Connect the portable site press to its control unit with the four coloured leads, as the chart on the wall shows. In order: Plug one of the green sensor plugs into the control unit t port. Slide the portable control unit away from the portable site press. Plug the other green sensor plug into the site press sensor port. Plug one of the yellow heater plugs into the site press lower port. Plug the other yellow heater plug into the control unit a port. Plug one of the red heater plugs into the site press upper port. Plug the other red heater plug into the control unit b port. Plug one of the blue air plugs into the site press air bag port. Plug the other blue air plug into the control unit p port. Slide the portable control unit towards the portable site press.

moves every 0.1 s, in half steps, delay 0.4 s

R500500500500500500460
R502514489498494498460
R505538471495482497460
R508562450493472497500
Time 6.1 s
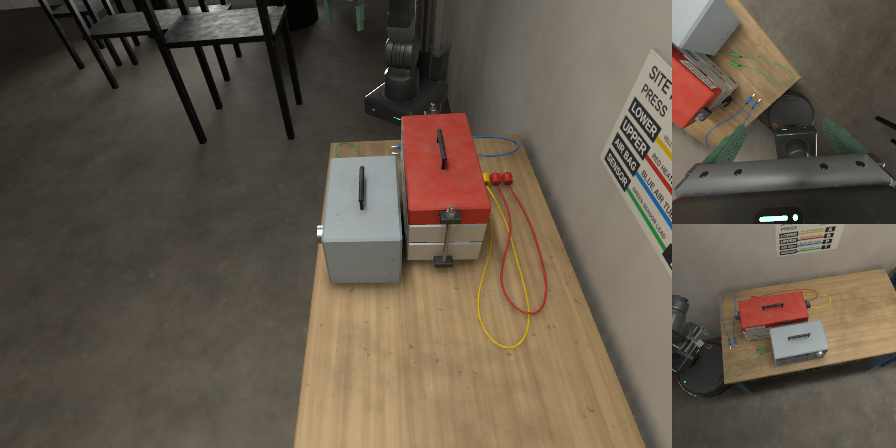C547 R492626573500600500424500565110e544579648

R511582433489464496460
R514592427487460494460
R514594427485458494461
R514594429485458496500
R514594429485460496500
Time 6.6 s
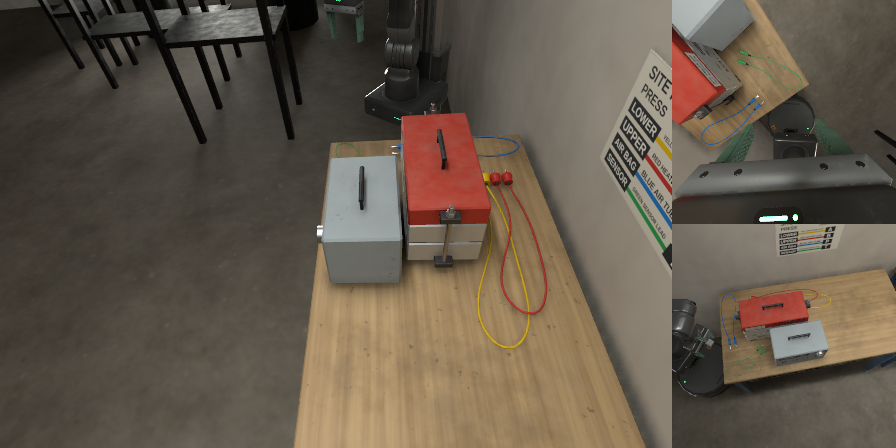C547 R494638563503600495413505550070e542580643

R514596429484460499500
R514596427484462499500
R516594428484462499500
R516594428482462501500
R515596431480464503500
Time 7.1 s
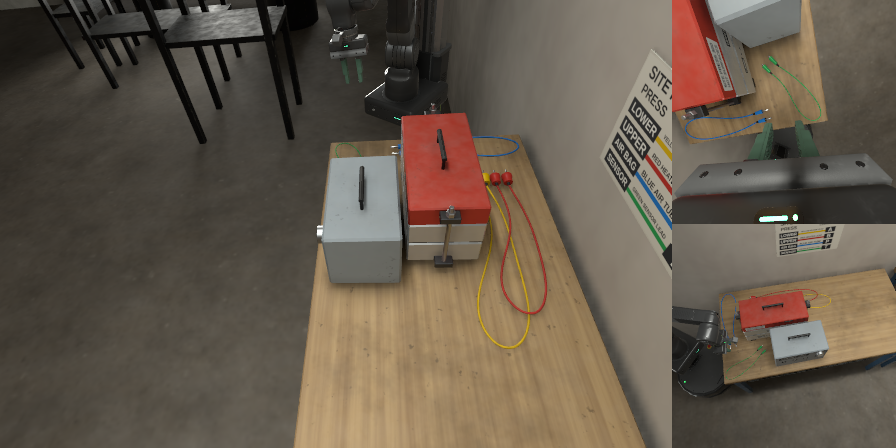C547 R497664543510598485402512513031e537582629

R515596433480466503500
R513598435480466503500
R514600437481466505500
R511604447483468507500
R509608460483472507500
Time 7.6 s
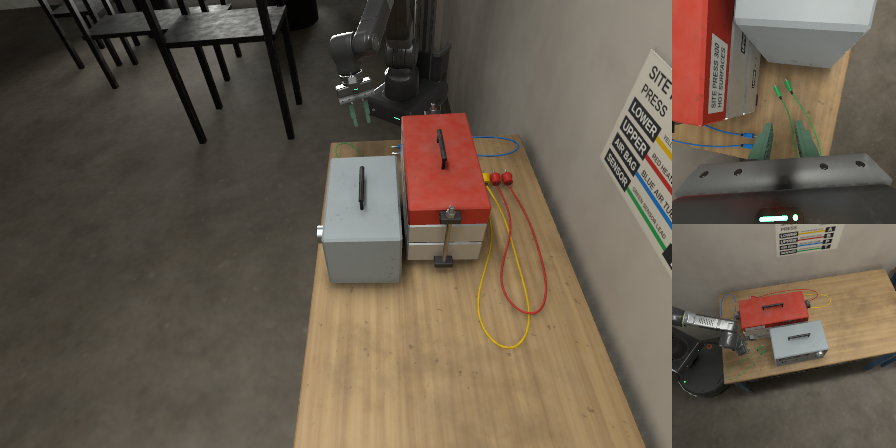C547 R501690524516595475403510477031e532589609

R504600477487480504500
R501584492
R500554500
R500522502
hold
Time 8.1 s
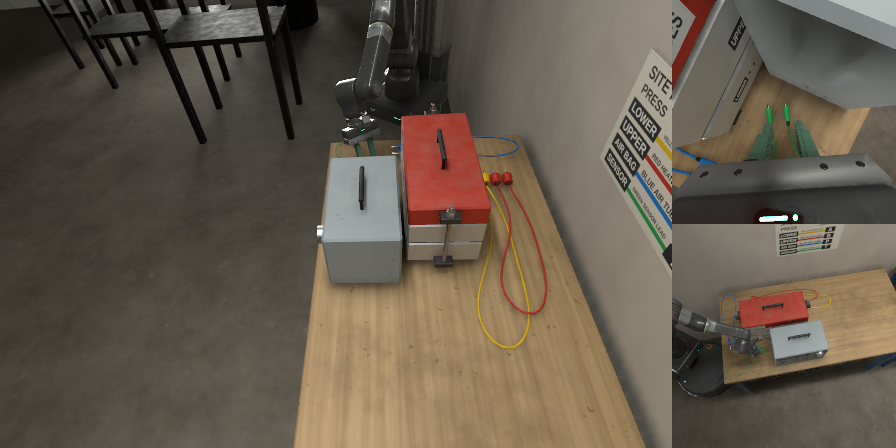C547 R504718511519592467413501452031e527600590

hold
hold
hold
hold
R501496504
hold
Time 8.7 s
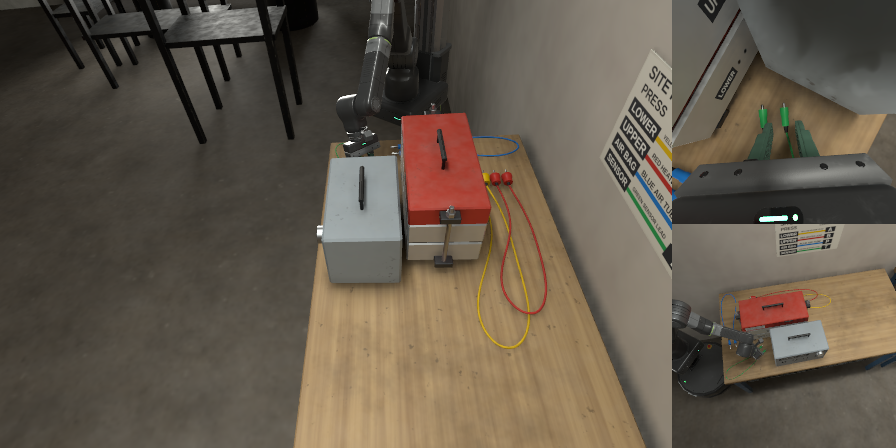C547 R504725510519592466413500451031e525604586

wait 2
R500506500
R502516500502500502500
R502524498
R501528496502500502500
R501530496502500502500
R502532498502500502500
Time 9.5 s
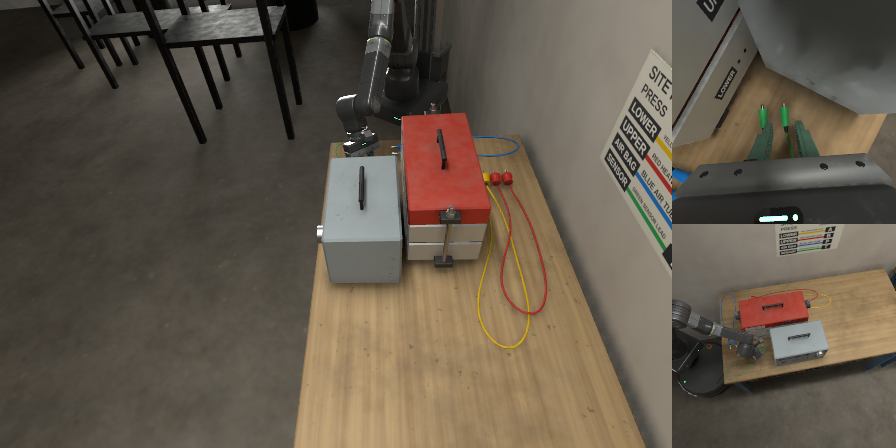C547 R504727510519592467413500451031e525604585

R500526500
R500520502
hold
hold
hold
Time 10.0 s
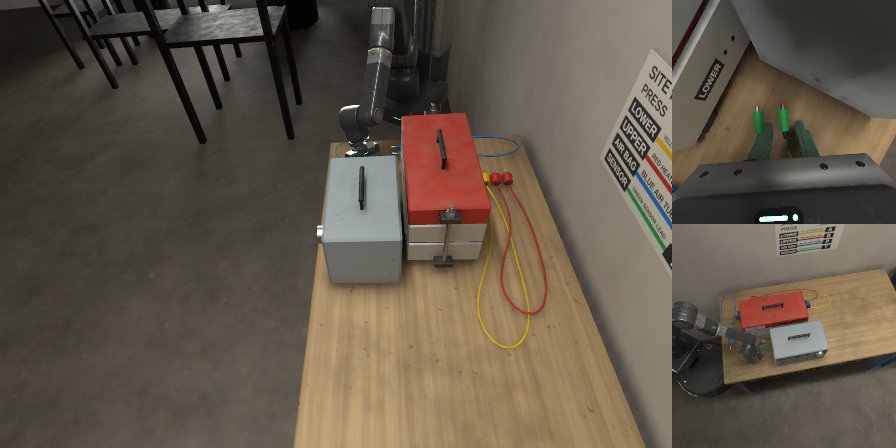C547 R504735509518593469413500451031e524609580

R500498502500500500469
hold
hold
hold
hold
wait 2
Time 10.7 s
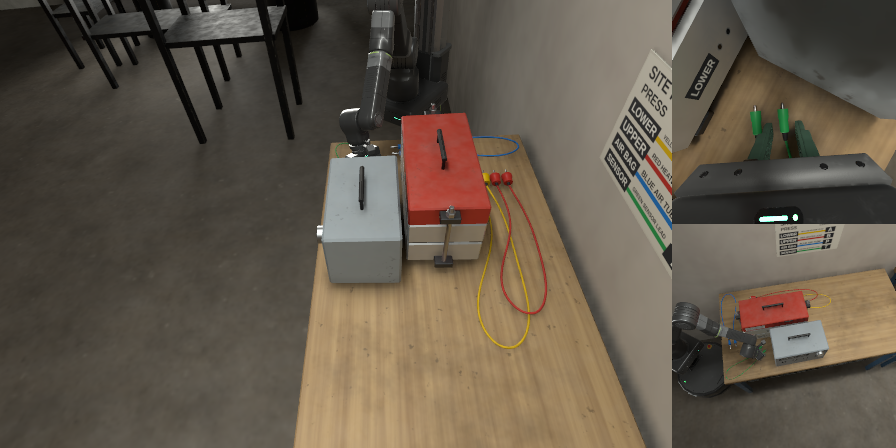C547 R504737509518593469413500451031e524610579

hold
R498468502498498500500
R492436503496496501500
R473412507490486504500
R446408507483474509500
R420422506480466512500
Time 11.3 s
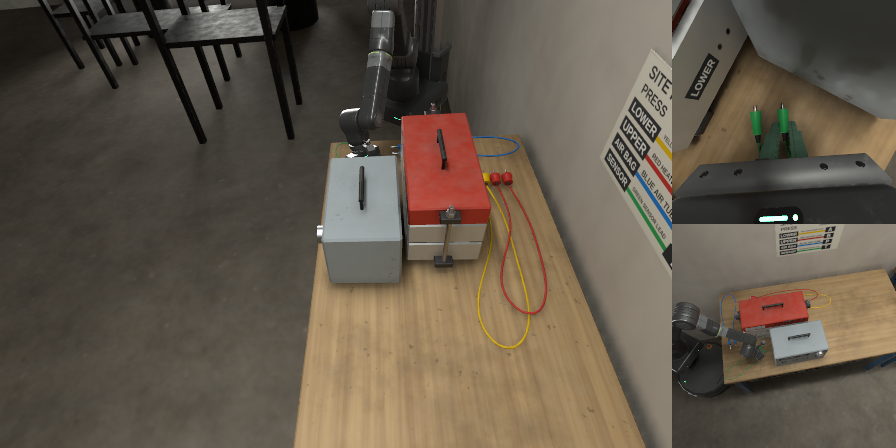C547 R504735509518593468413500451012e525609580

R401444503480462514500
R388464495480460516500
R386476485480462516500
R387486470479464518500
R391494456475462519500
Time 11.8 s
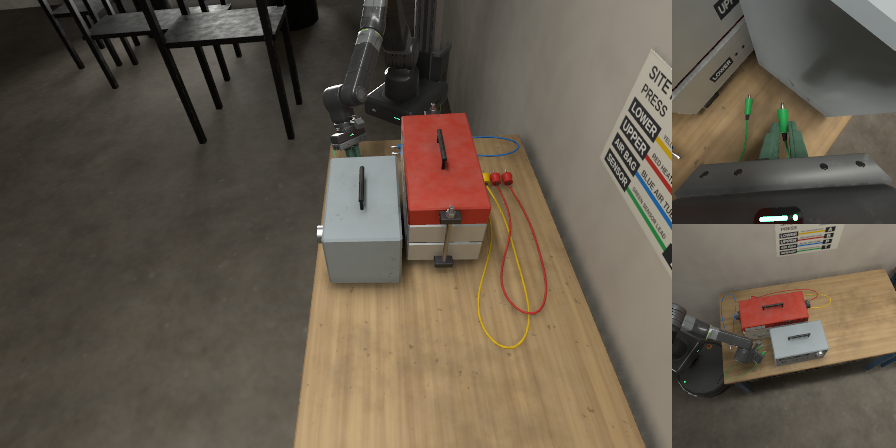C547 R488714510519590460428485432012e519601591

R400502440473462519500
R413512428469460520500
R440524421465456520500
R468532422465456518500
R508536438474466513500
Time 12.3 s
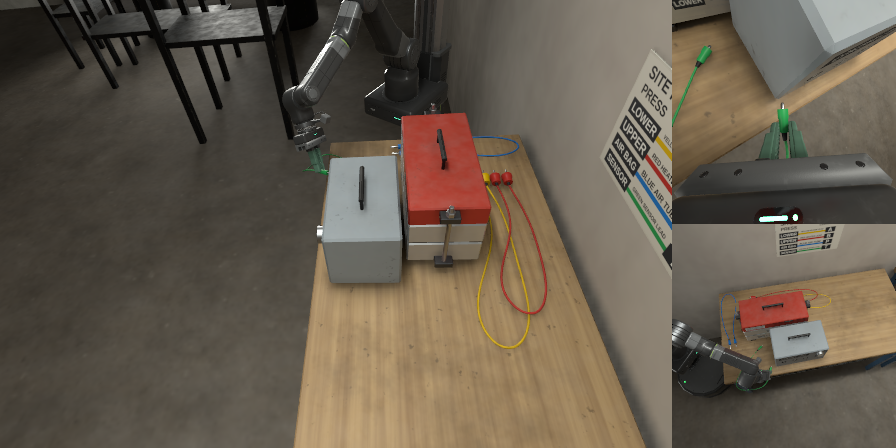C547 R458711500522584449460460417012e501613587

R534534462483478507500
R532520482490488504500
R514508498
R504500501
hold
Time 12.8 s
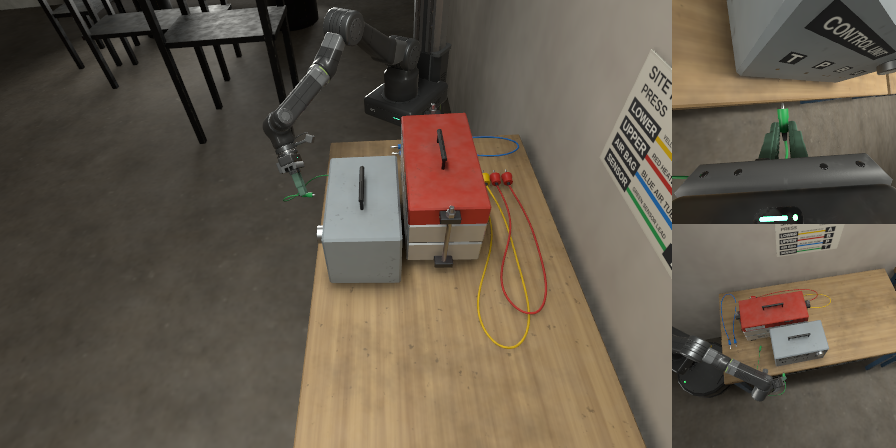C547 R453720483530573438494437423012e492629577

hold
hold
R527510489
R549520479
R542516483
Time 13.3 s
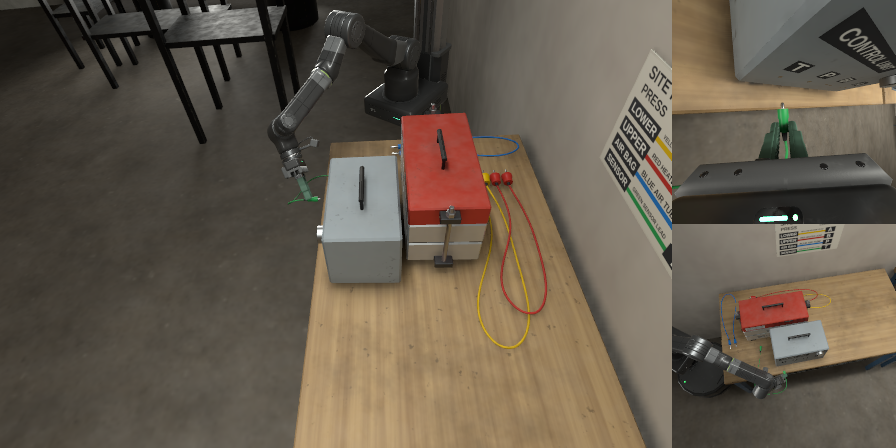C547 R454721482531572438496436423012e492630577

hold
hold
hold
hold
R504498501
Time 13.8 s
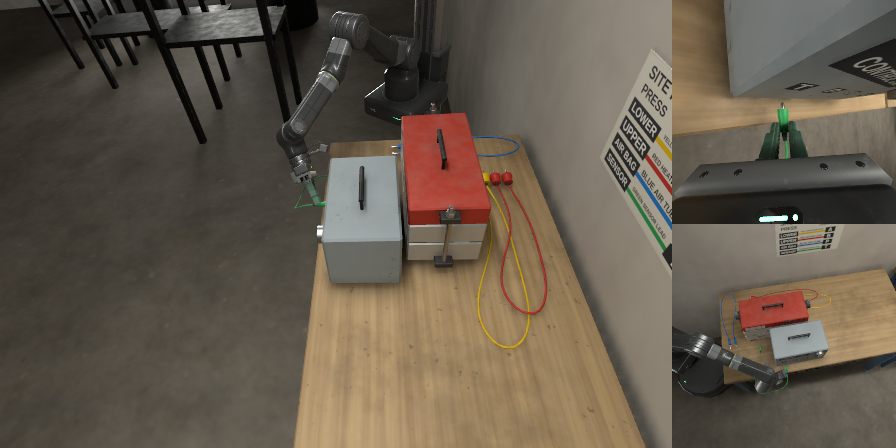C547 R461724478531572438496436423012e495630574

R509498503
R513498502
R513498502
R511498502
R511498502
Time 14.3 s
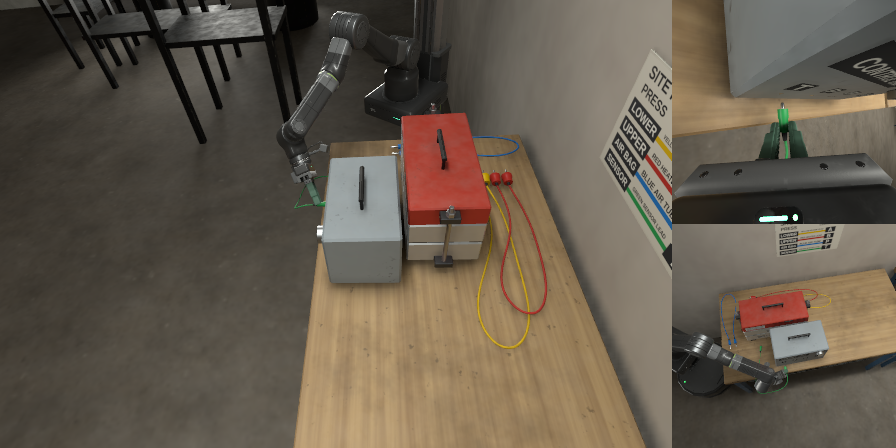C547 R462724479531572438496436423012e496630574

R510498500
R510498500
R512498500
R516498501
R518498501
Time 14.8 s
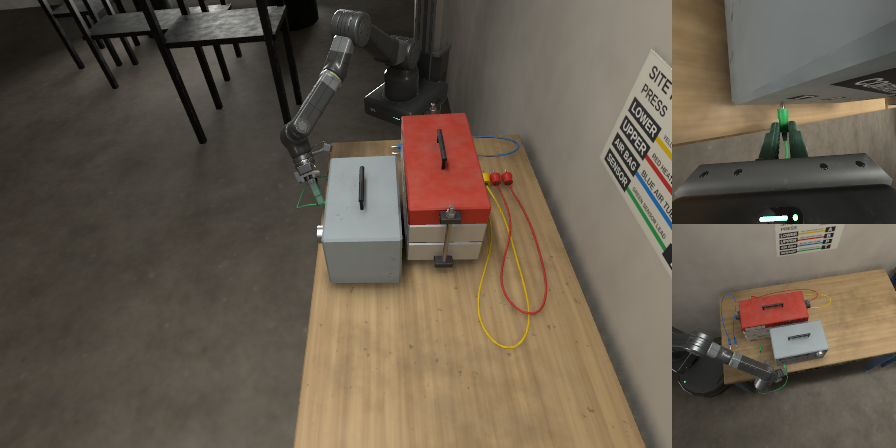C547 R464724479531572438496436423012e497628574

R520500501
R514500500
hold
hold
R506500499
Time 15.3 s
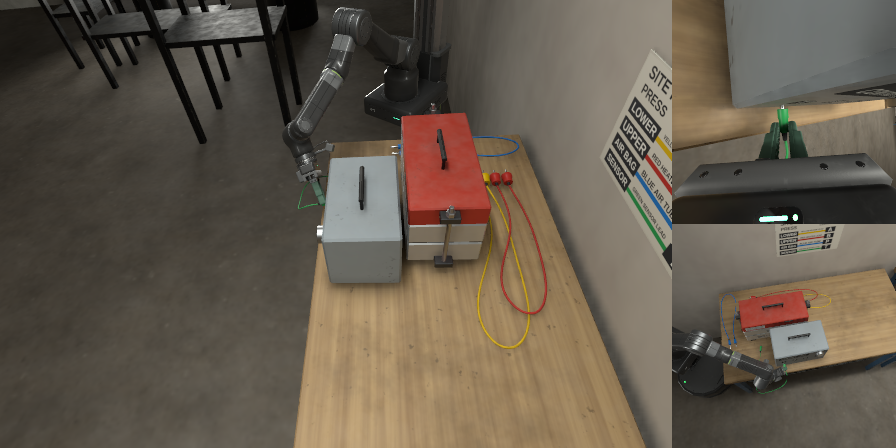C547 R466724479530572438496436424012e498627575

R498500500
R488500500
R480500499
R474498500
R478498502
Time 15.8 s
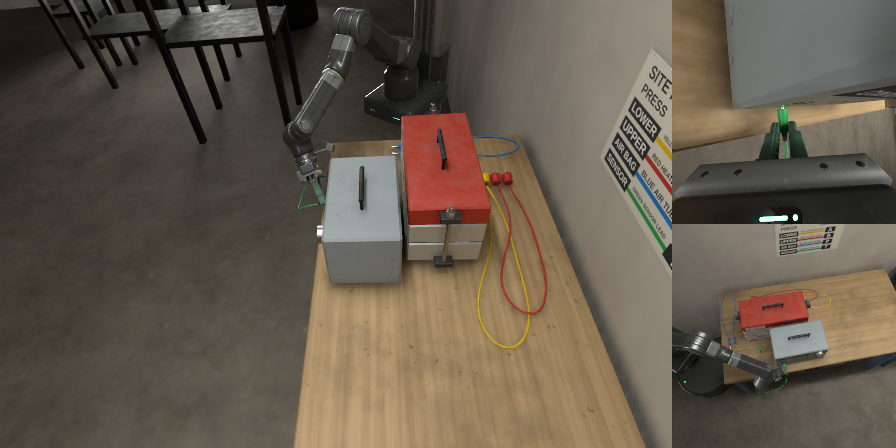C547 R466724479531572438496436423012e498628574

R490498504
hold
hold
hold
R492498501499494494500
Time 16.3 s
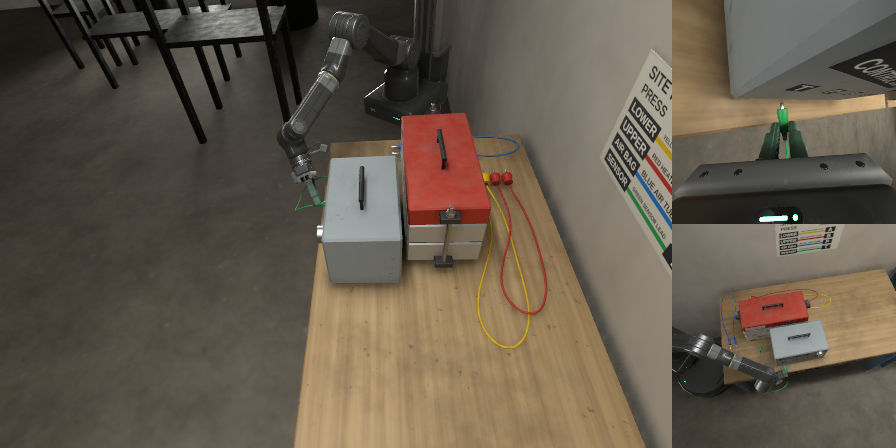C547 R461724479531572438496436423012e495630574

R484498501498488490500
R480500501500484486500
R484500503498484486500
R490498504499490492500
hold
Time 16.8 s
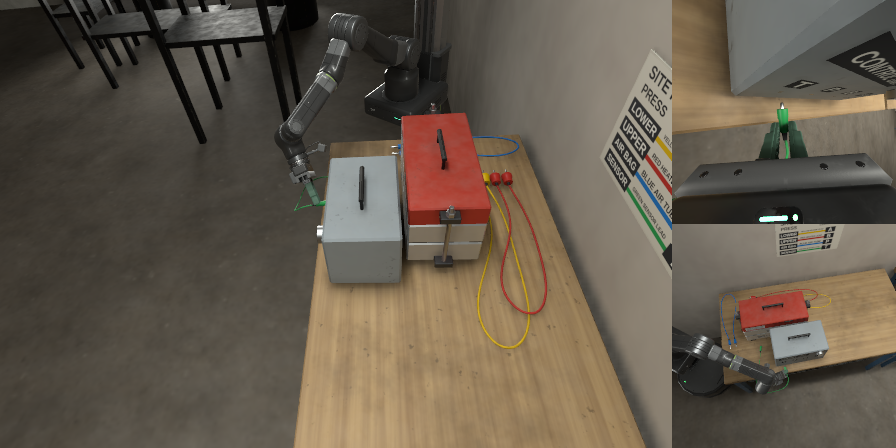C547 R459724479536571439497436423012e493633574

hold
R500498502
hold
R502498502498502502500
R506498501499506504500
